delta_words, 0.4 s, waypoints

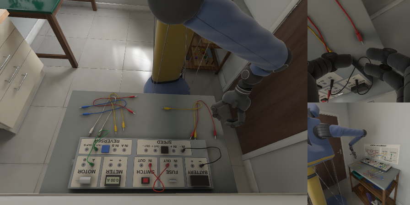R 397 677 314, -9 94 -34, 83 -12 -55, 21, tips 0 -22 159, 15 21 161, -15 20 160. Base. Camera 793, 7 86 51, 100 -8 0

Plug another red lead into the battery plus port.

R right 7 down 88 near 8 tipnear 2 cw 7 tipright 1 open 1t500500500i500500500m500500500 B500500500
